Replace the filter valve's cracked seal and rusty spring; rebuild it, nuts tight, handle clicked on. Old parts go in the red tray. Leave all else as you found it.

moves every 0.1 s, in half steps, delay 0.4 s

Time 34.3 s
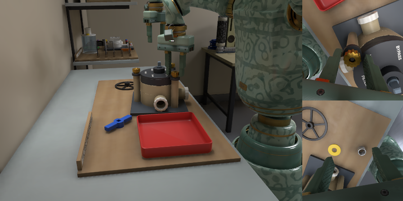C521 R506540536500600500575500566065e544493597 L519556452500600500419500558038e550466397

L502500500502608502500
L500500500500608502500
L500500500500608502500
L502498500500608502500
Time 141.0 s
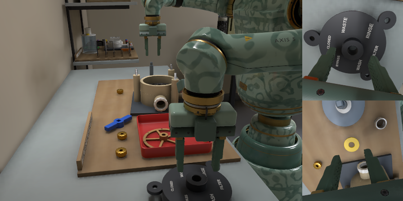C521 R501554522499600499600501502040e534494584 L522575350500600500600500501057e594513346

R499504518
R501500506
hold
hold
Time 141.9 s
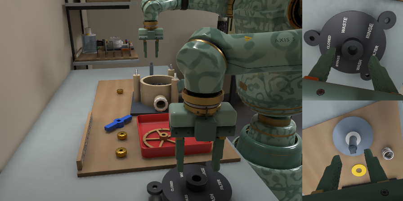C521 R500559541500600500600501502040e544497598 L522575350500600500600500501057e594513346

R502550500
R500538500
R500524500
R502512500
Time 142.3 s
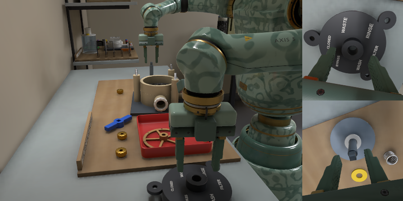C521 R500567541500600500600500502040e543501597 L522575350500600500600500501057e594513346

R502502500500500500500
hold
R500498500500500500460
hold
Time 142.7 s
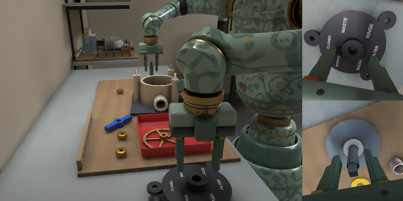C521 R500577541500600500600500502040e542504596 L522575350500600500600500501057e594513346

hold
hold
hold
hold
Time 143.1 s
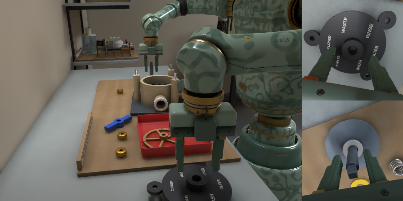C521 R500577541500600500600500502023e542504596 L522575350500600500600500501057e594513346

R502484500
R501464496
R503440475
R505422453
R507416436
R508416428
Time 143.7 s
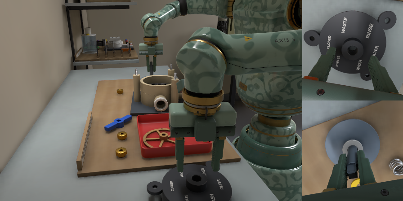C521 R500575541500600500600500502017e542503596 L522575350500600500600500501057e594513346

R507418424
R509420424500500500500
R509424420
R510432414
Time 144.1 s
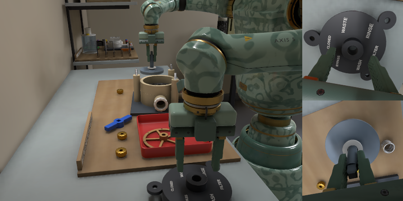C521 R501558530500600500600500502017e537495590 L522575350500600500600500501057e594513346

R510452404e470466417
R512472397e471476411
R511486391
R511498391
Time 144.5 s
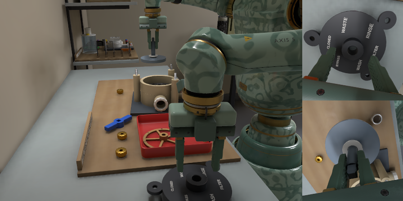C521 R502543515500600500600500502017e532488580 L522575350500600500600500501057e594513346

R511502393
R510502402
R508500426
R504500455
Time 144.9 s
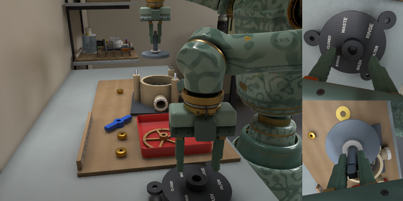C521 R504536489500600500600500502017e525483555 L522575350500600500600500501057e594513346

R501500482
R501500496
hold
hold
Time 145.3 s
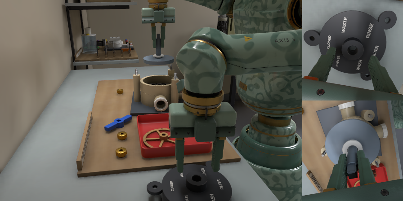C521 R506536470500600500600500502017e523483539 L522575350500600500600500501057e594513346

R500512500
R502526500
R502546500
R500558500
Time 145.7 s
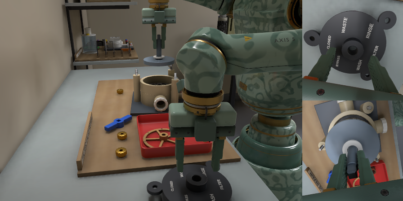C521 R506536469500600500600500502017e523484539 L522575350500600500600500501057e594513346

R502556502
R502546502
R502534500
R502526500
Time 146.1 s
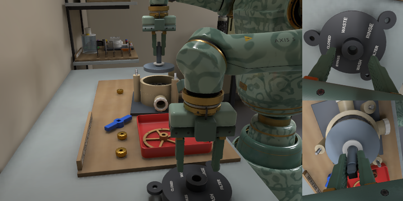C521 R506546469500600500600500502017e522489539 L522575350500600500600500501057e594513346

R502524500
R502524502
R500522502
R500518500
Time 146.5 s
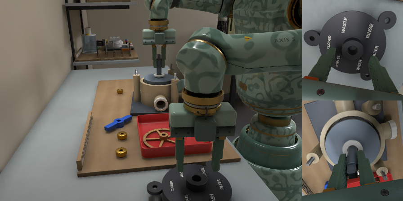C521 R506555469500600500600500502017e521495539 L522575350500600500600500501057e594513346

R502510500
hold
hold
R500502502500500500521
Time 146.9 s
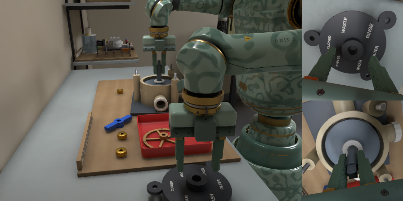C521 R506560469500600500600500502017e521497539 L522575350500600500600500501057e594513346

hold
hold
R502500500
R502490500
R502476500
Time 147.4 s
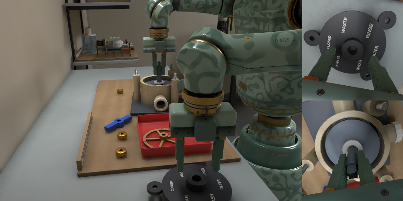C521 R506560469500600500600500502037e521498539 L522575350500600500600500501057e594513346

R500450502
R500424502
R507422517
R515446546502502500500
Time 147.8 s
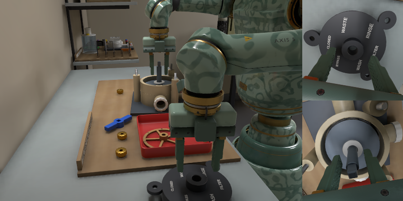C521 R506558469500600500600500502038e521497539 L522575350500600500600500501057e594513346

R521474574500504500504
R527498593500504500500
R531516603
R531526605502504498500
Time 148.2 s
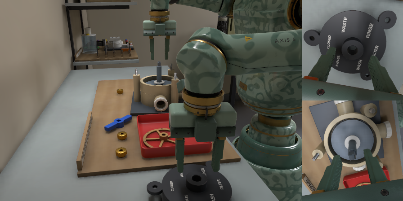C521 R508544473500600500600500501038e522488544 L522575350500600500600500501057e594513346

R531536601500504498503
R528550595500504498500
R526566585
R523580574502502500500
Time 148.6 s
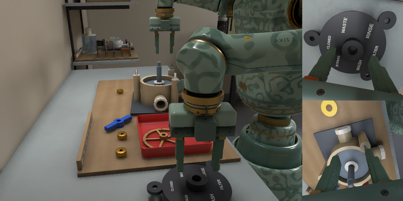C521 R514546494500600500600500499042e526490566 L522575350500600500600500501057e594513346

R522584566502504500500
R519582560
R515568548
R511548533
